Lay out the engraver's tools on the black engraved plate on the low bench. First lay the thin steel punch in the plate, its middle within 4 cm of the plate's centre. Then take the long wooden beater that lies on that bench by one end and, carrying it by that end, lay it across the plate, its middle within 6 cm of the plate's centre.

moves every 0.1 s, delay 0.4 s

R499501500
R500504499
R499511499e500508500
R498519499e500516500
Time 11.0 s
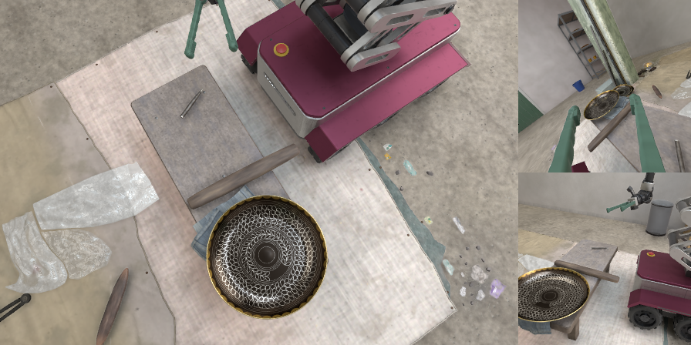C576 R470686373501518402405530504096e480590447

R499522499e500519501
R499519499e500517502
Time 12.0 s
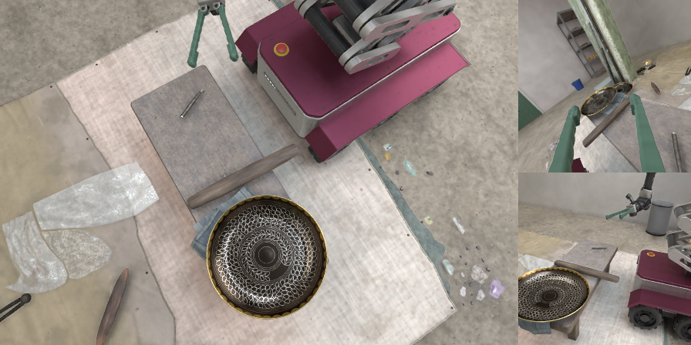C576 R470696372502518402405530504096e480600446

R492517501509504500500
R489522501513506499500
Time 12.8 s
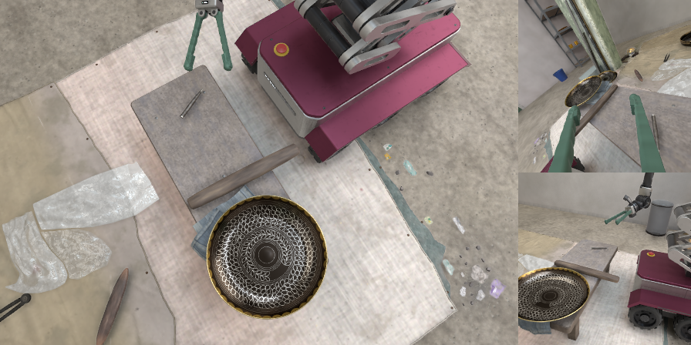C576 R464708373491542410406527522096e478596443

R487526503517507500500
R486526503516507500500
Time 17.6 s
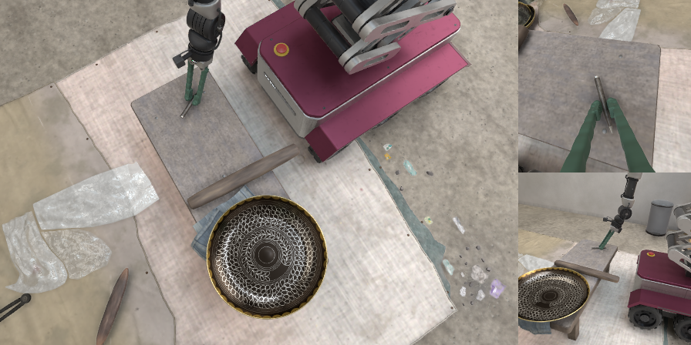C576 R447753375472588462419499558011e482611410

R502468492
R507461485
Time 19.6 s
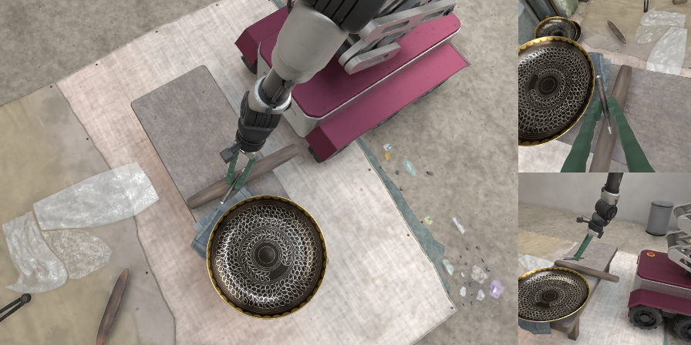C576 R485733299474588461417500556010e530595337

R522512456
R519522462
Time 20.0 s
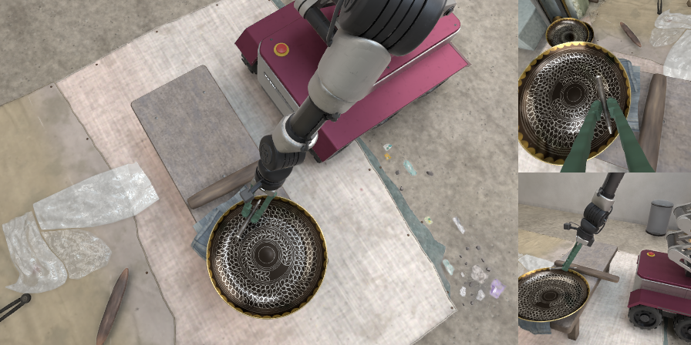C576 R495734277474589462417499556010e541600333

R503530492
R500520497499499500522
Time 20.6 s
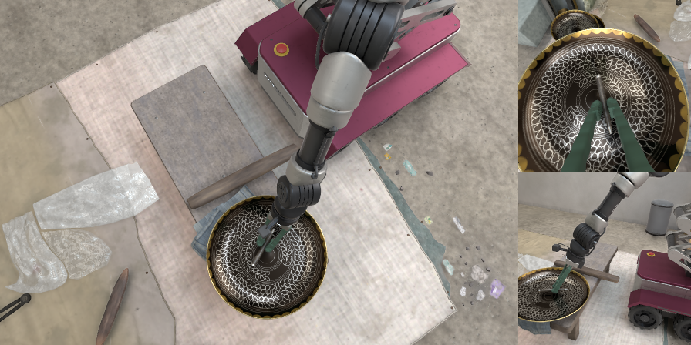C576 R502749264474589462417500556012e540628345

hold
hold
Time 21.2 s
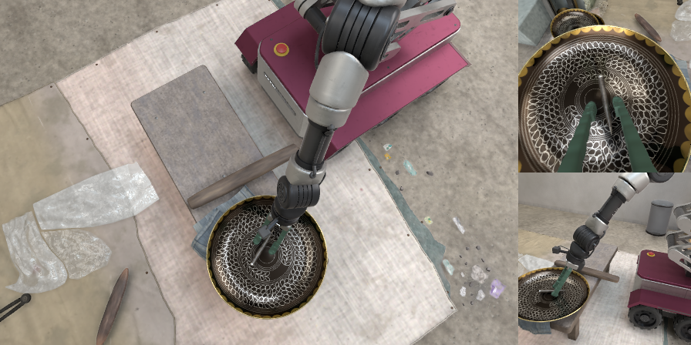C576 R502750264474588461417500555033e540629346

R500493500500500500503
R501484503500500500510
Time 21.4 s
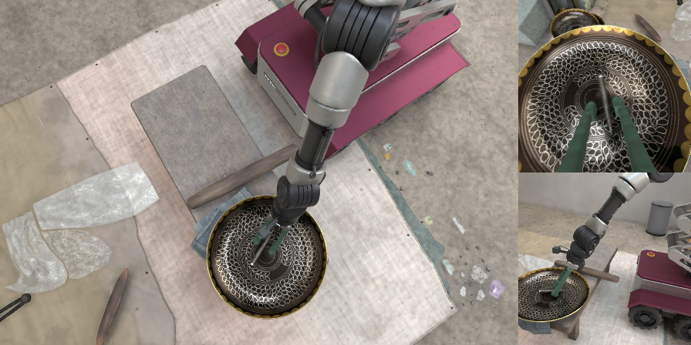C576 R502750264474588461417500555033e540629346

R501474509500501500500
R502470518501503499508
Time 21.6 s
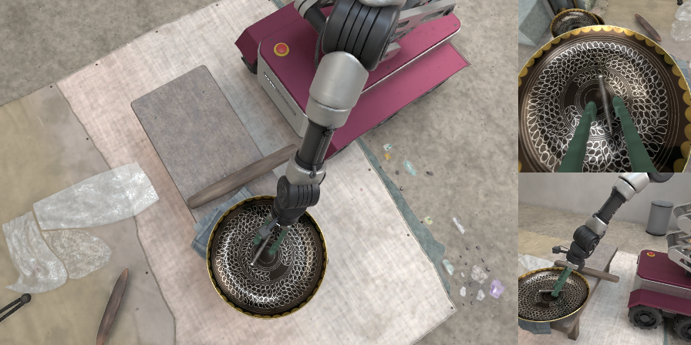C576 R502750264474588461417500555033e540629346

R504472529501507499500
R508483542501510499507
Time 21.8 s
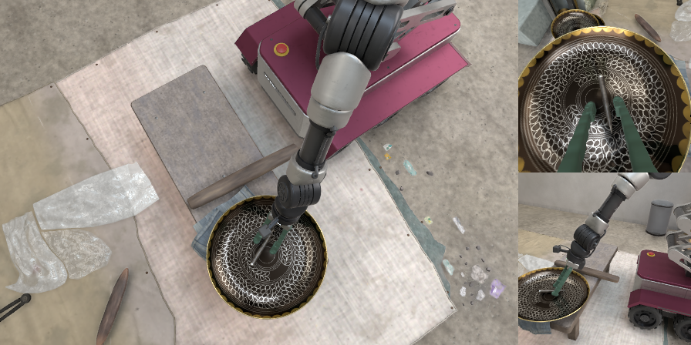C576 R502748265474588461417500555041e540627344

R510491549502512500500e559484484
R511497551502513500507e560497491
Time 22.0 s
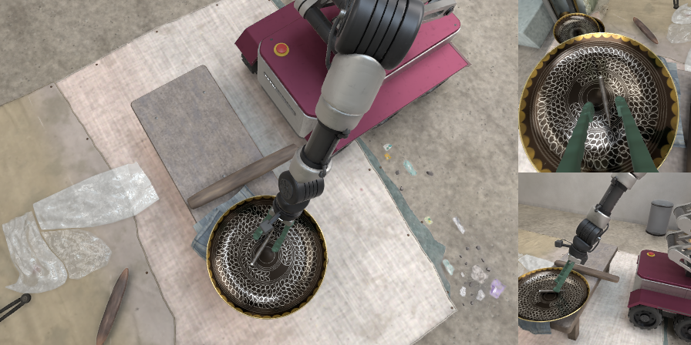C576 R503740268474588461418500557051e545609335

R512501553502514499500e560506497
R512503553502514499506e553510501
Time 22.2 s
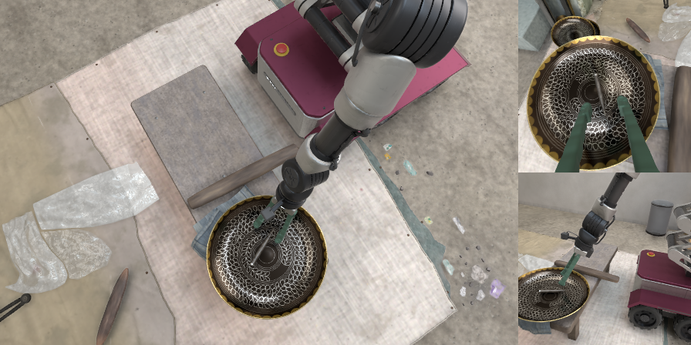C576 R505736275473589463421501561055e549605332

R512503553502513500500e545509503
R512503553501513500505e542512506
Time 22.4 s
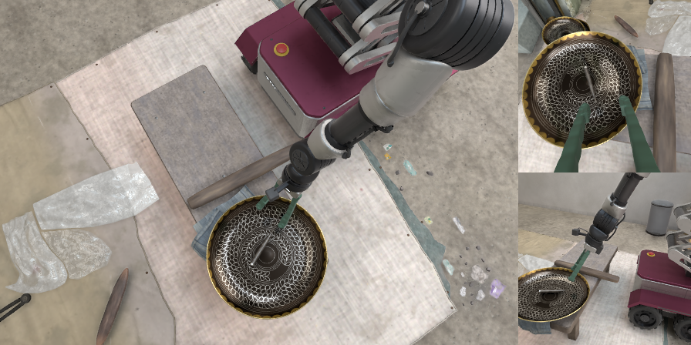C576 R508735289469589467428501569065e567601327

R512504551501512499500e535511507
R512505549501510499500e528510507
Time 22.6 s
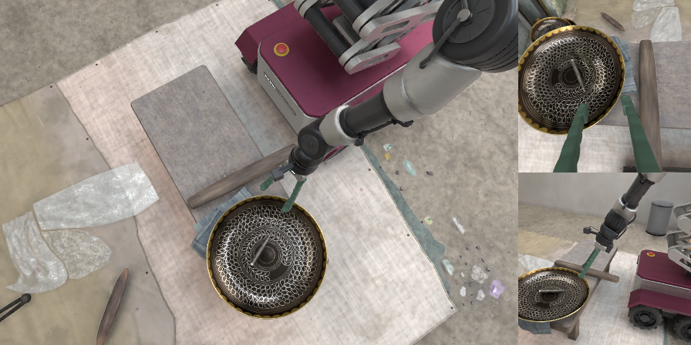C576 R510735297467590470434501575069e573602327

R510507540501507499500e524513508
R506507526e518512507
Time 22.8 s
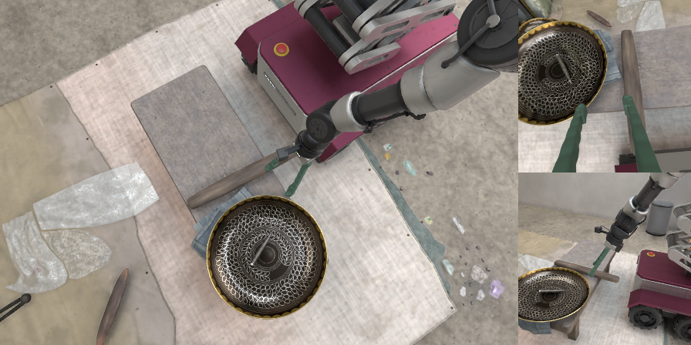C576 R514735312464590475444501583076e586606329

R503505514501501500500e510506504
R501504507e506502502
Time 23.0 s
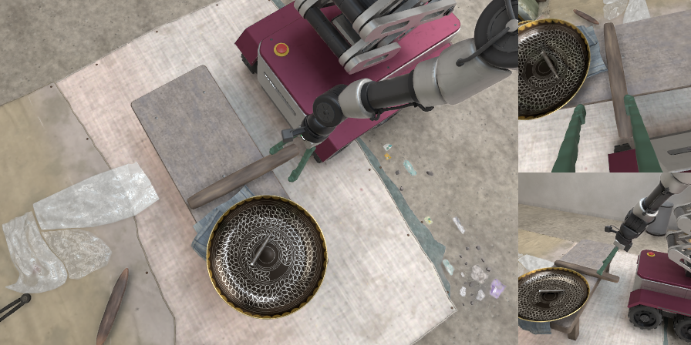C576 R516736320463590477449501586076e589607329

R500502503e505502502
R500501501
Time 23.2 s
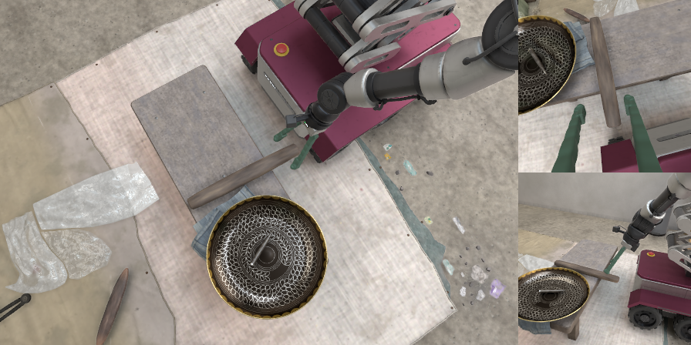C576 R518737328463591479452501588076e594610331

R500501501
hold
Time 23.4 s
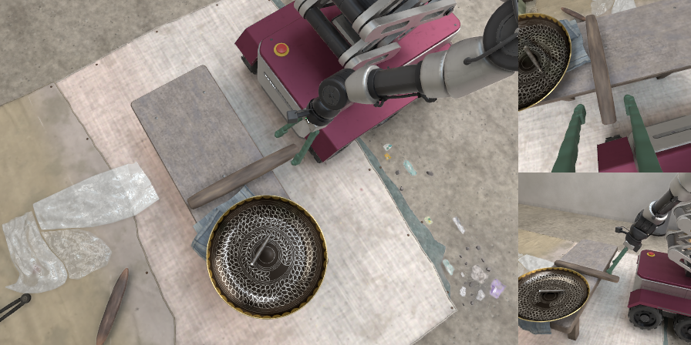C576 R519738330463591480453500588076e596612332

hold
hold
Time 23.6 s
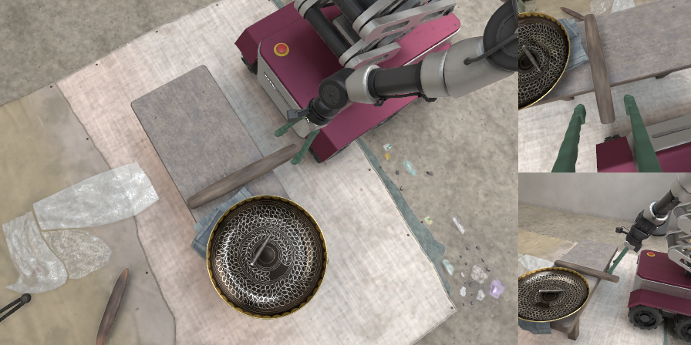C576 R519738331463591480453500588076e597612332

hold
hold
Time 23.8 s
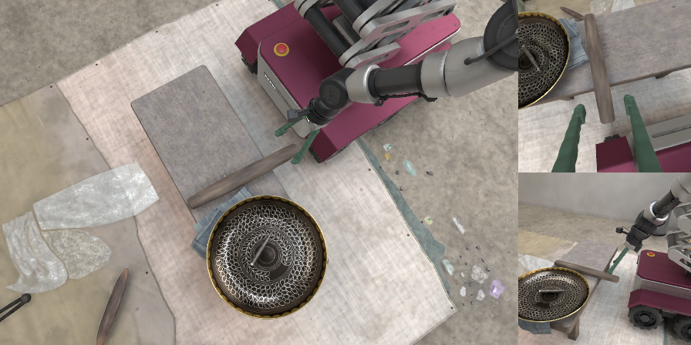C576 R519738331463591480453500588076e597613332

R500500500
hold
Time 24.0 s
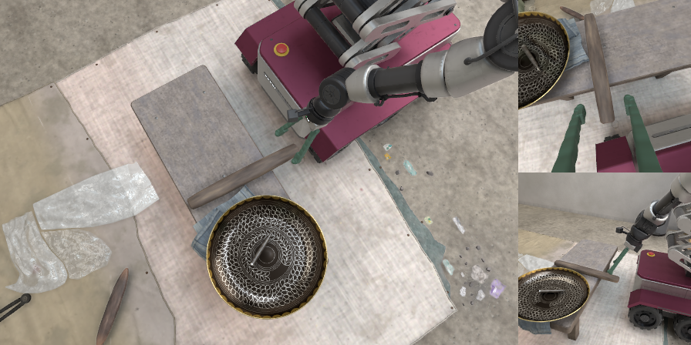C576 R519738331463591480453500588076e597613332

hold
R499501500500500500497
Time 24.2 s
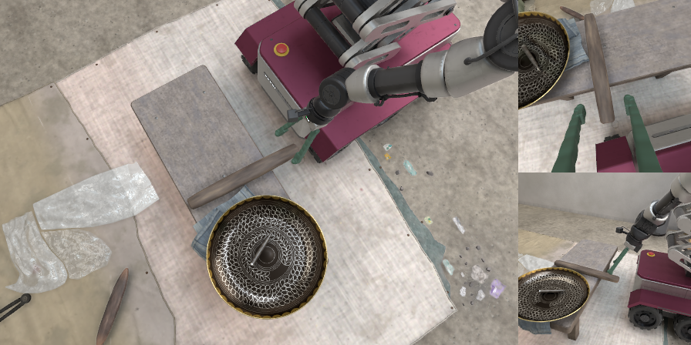C576 R519738331463591480453500588076e597613332

R499508499
R498518498500501500491
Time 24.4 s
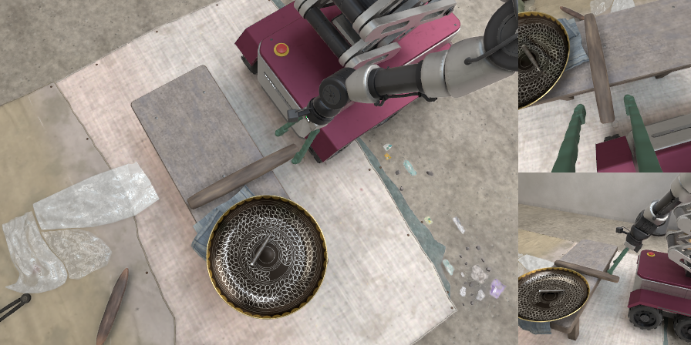C576 R519738331463591480453500588076e597612332

R497527497e496521507
R497532497e499527511
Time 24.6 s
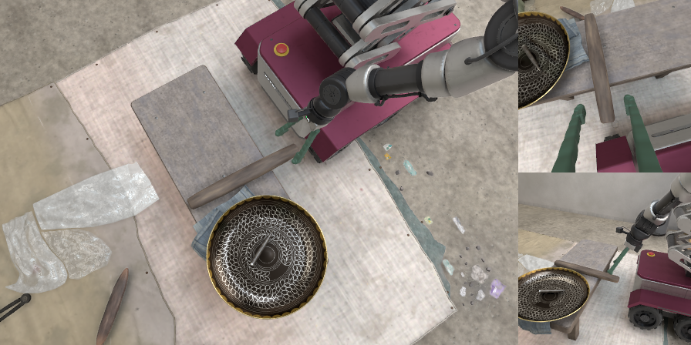C576 R519738331463591480453500588076e597612332

R498528498e501525511
R498521499e502520510
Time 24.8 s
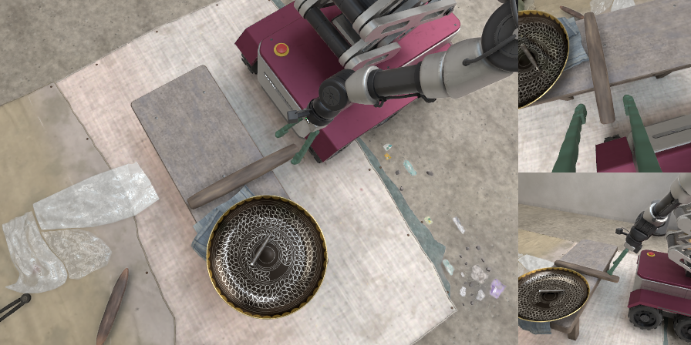C576 R519741331463591480453500588068e596613333

R499511500e503510506
R500503500500500500497e504503502
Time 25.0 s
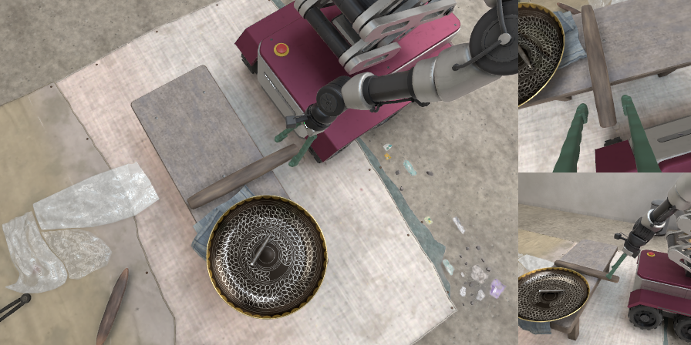C576 R518747330462591481454500589066e595618334

Re504500501
R499501500500500499460
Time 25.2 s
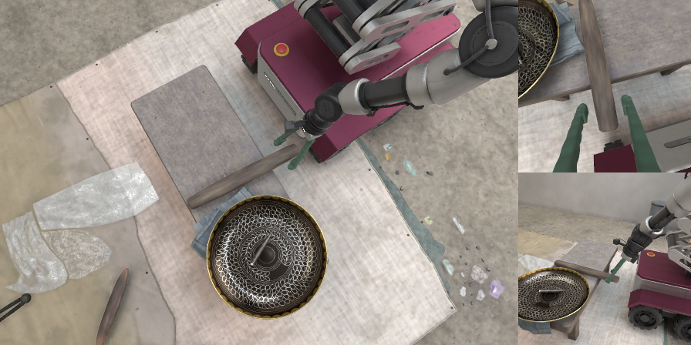C576 R518753330462591481454500589066e594623336

R499501500500500499460
R500501500500500500460
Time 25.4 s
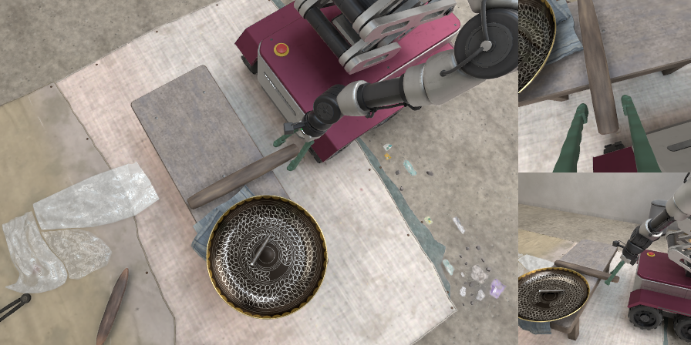C576 R518754330462591481454500589063e594626337

R500500500500500500490
R500501500500500500490
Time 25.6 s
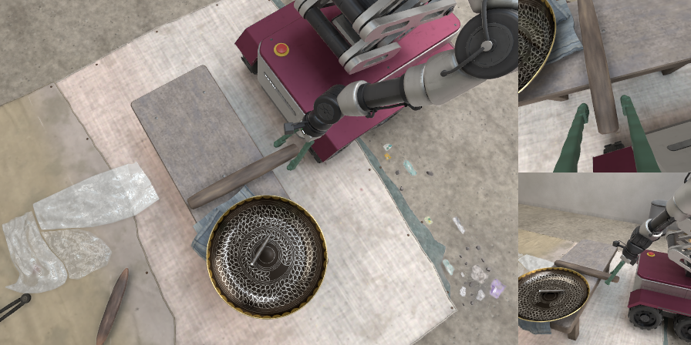C576 R518754330462591481454500589059e594626337

R499501501500500500490
hold
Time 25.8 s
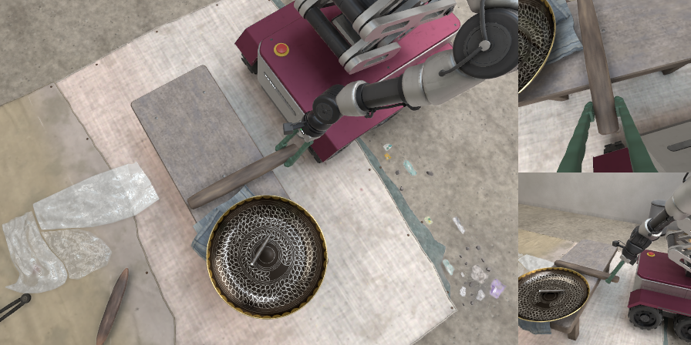C576 R517755329463591481454500589037e593626337

hold
hold
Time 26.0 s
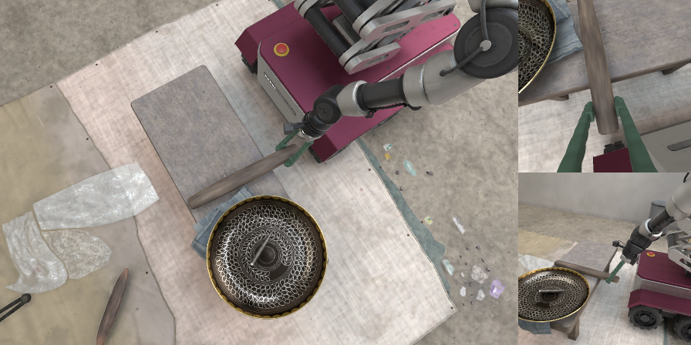C576 R518754329463591481454500589036e593626337

hold
hold
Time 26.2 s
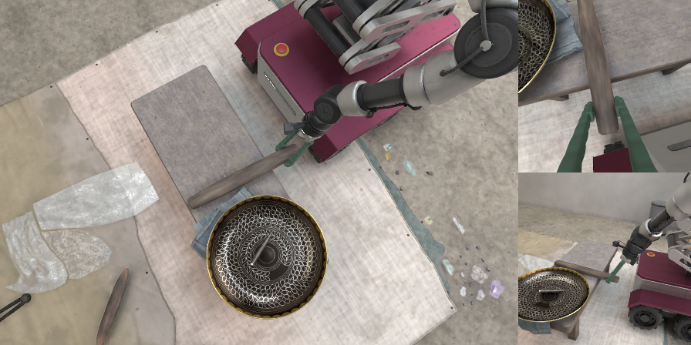C576 R518754330463591481453500589036e593626337

R499493500
R498483499499501501500e515492499
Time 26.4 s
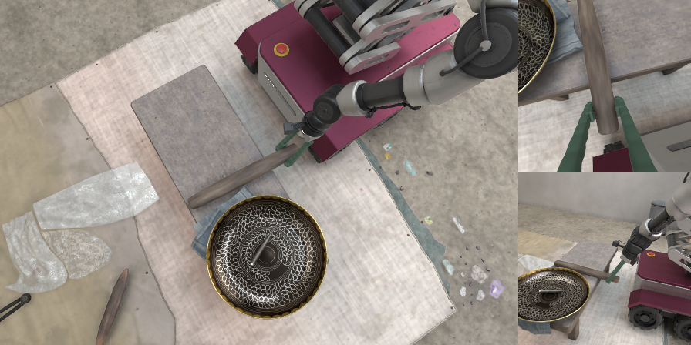C576 R518754330463591481453500588036e593626337

R497471497498501503500
R496462496498500504500
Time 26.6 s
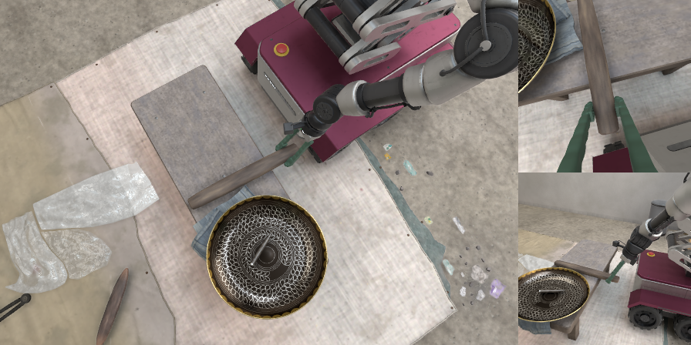C576 R518754330463591481453500588036e593626337

R493458496498500504500
R492460496498500504500e517478496
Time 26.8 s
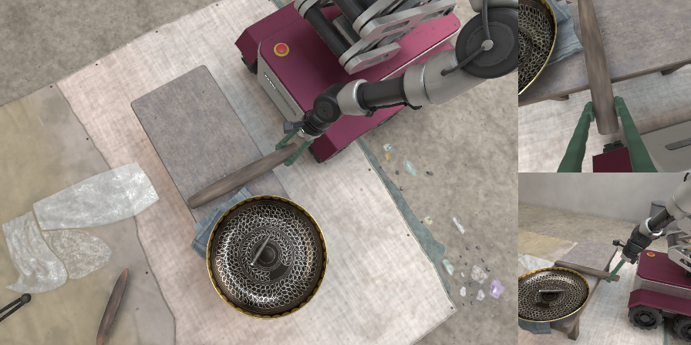C576 R517751330462591480454500589036e595624337

R493468497e515484498
R494479497499500502500e511491500
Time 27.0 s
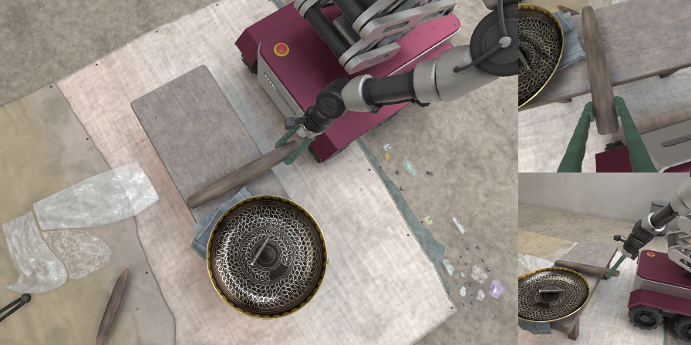C576 R516743329460589479454500589036e599619335

R497490498e510497502
R498496499499500502500e509500503
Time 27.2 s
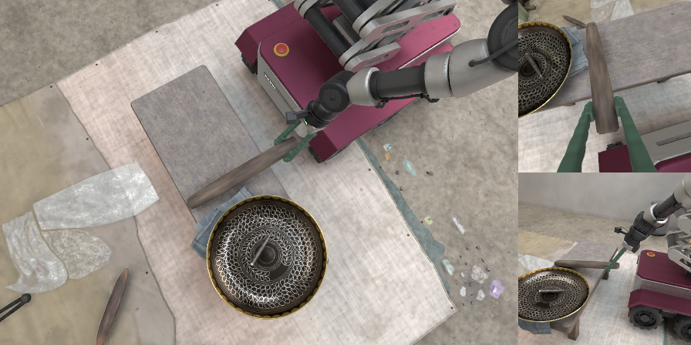C576 R515736328458588478454500589036e600616335

R499500500e508502503
hold
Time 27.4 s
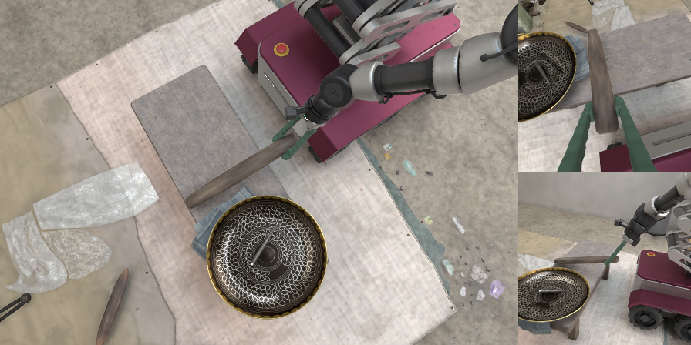C576 R514729328457588478454500589036e602611333

R500500500499500502500
hold
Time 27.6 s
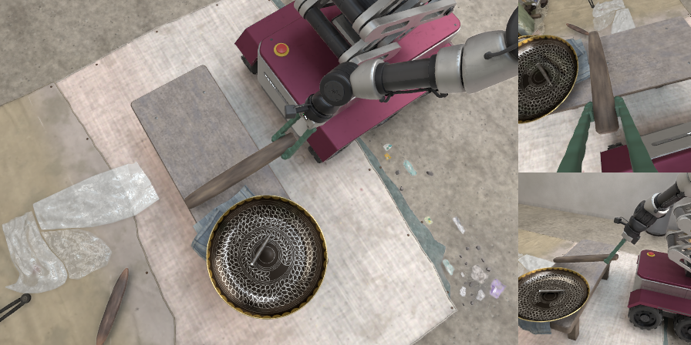C576 R513728327457587477454500589036e602610333

hold
R496493499
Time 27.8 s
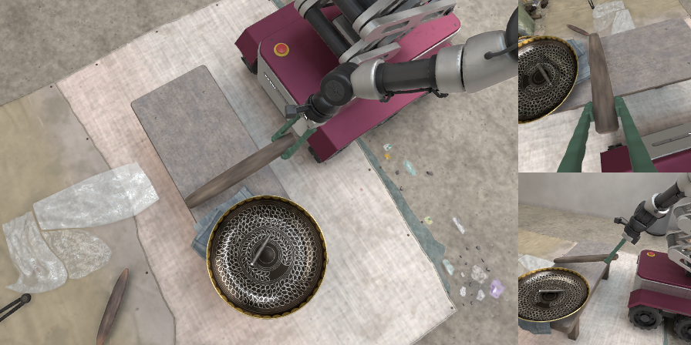C576 R514728327457587477454500589036e602610333

R492485497
R487475493
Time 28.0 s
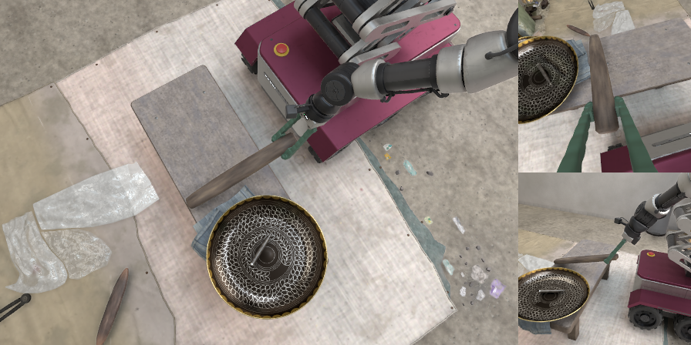C576 R514728327456587477454500589036e603611333

R483466491
R480463490
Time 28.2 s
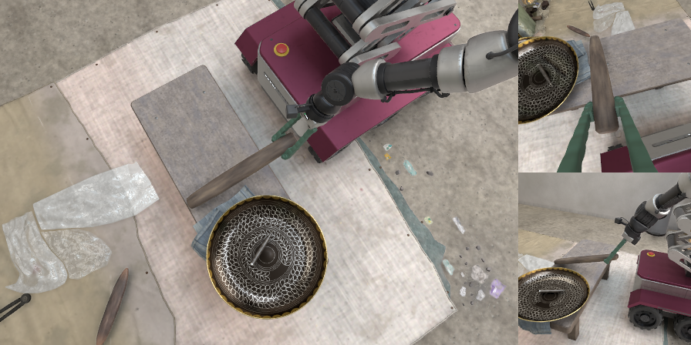C576 R514728327456587477454500589036e603611333

R480465490e488468492
R484473491e493478496
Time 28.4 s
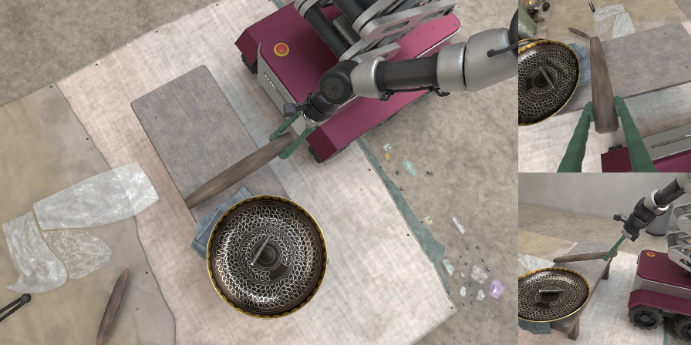C576 R511722326456587477454500589036e601605331

R489482494e499488499
R494492497e504495500
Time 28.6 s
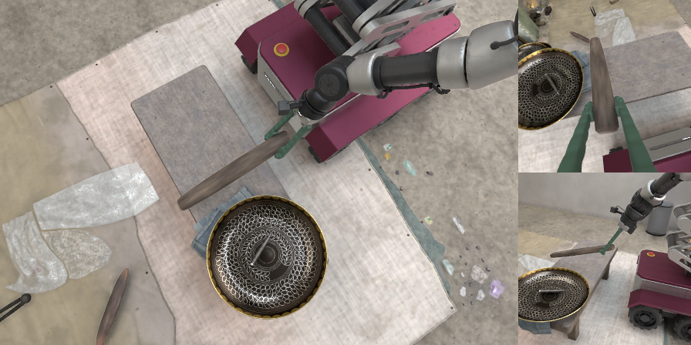C576 R507715324456587477453500589036e599601329

Re506501501
R499500501e510504502
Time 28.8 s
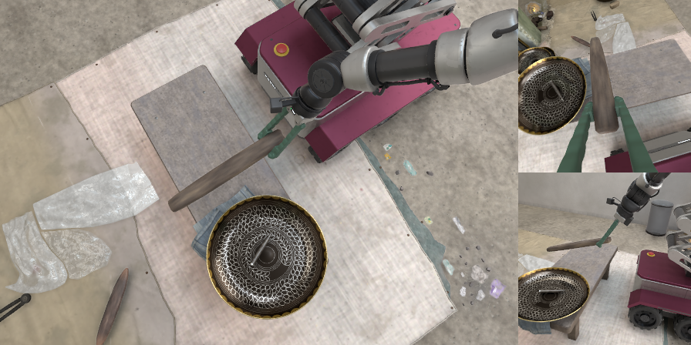C576 R503707322456587477454500589036e593591327

Re510503502
Re508504502
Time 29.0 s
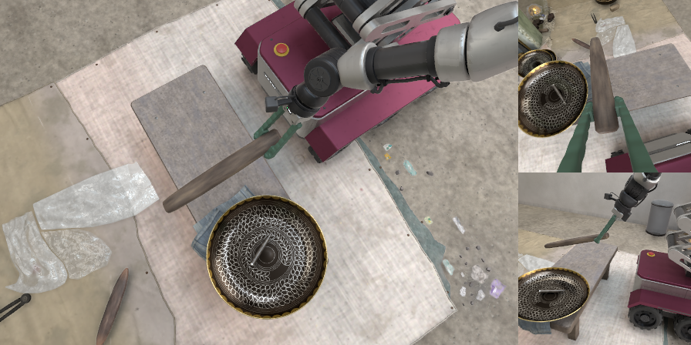C576 R501705321456587477454500589036e591589326

hold
R500499498e509503502
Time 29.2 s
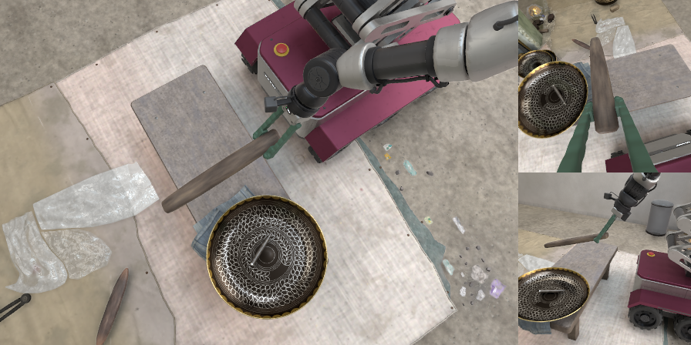C576 R501705321456587477454500589036e591589326

R502499490499499501500e510501502
R505499480499497501500e509499502
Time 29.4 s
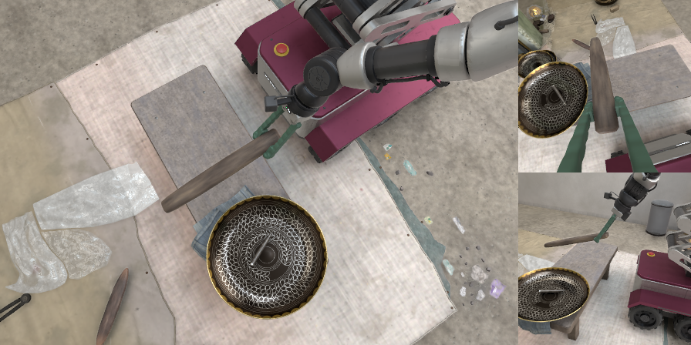C576 R501705321456587477454500589036e592589326

R510499466499495502500e509493501
R513500455499493502500e509493501
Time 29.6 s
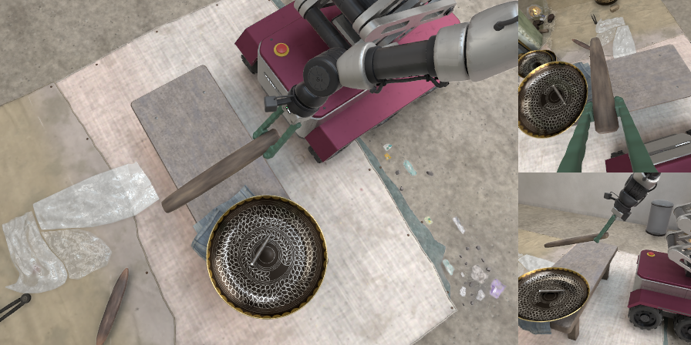C576 R501705321456587477454500589036e592589326

R516500449499491501500e507495501
R515497446498491501500e502492500
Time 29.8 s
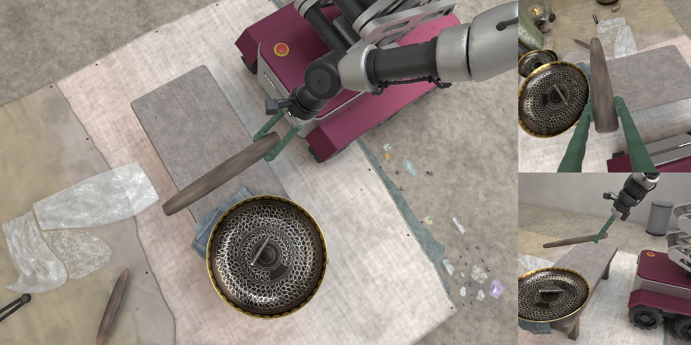C576 R502705317456587476452500588036e592588326

R516499447499491501500e501493500
R516501448499491501500
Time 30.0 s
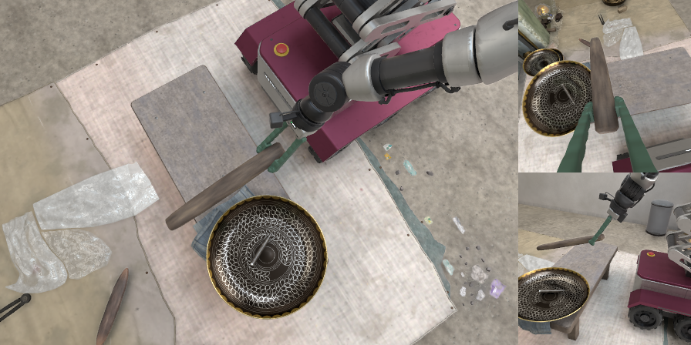C576 R505705310456586474449500586036e592586326

R518506452498491501500e495503499
R518516462499492500500
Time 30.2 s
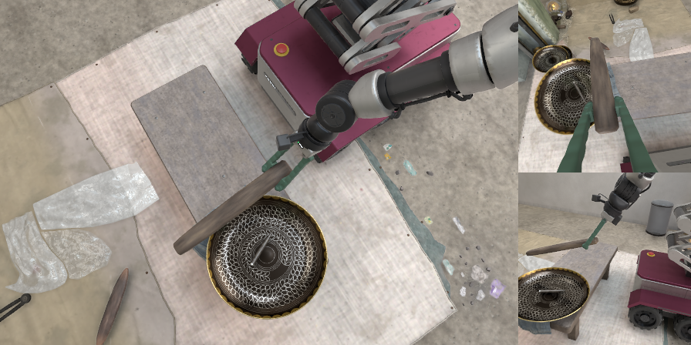C576 R509705295459586471442500581036e591583326

R517526480e504523501
R515534496500498499500e513532503
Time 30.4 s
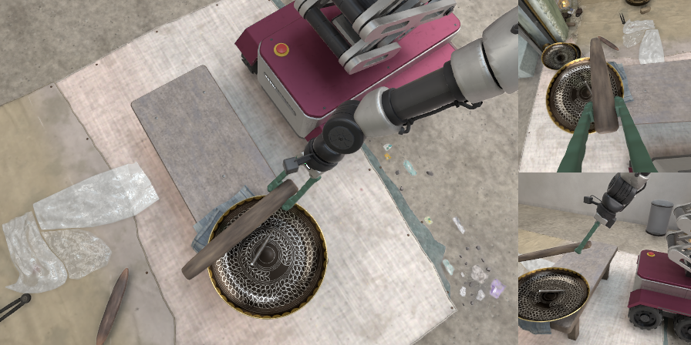C576 R511705286460586469438499578036e589582326

R513539508501499498500e515537504
R512541512501499498500e511534505
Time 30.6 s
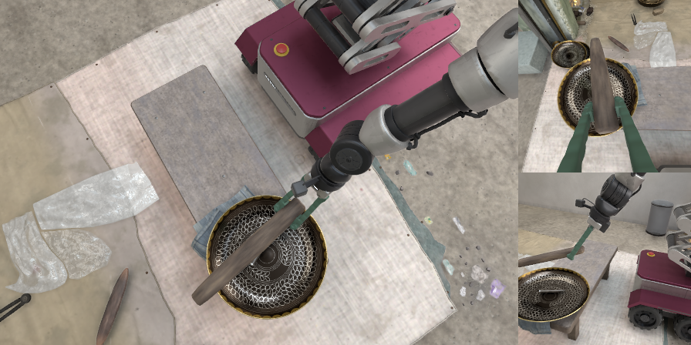C576 R516708275462586466432499573036e584582325

R513540513502499498500e502529504
R512540512503500496500e491525503
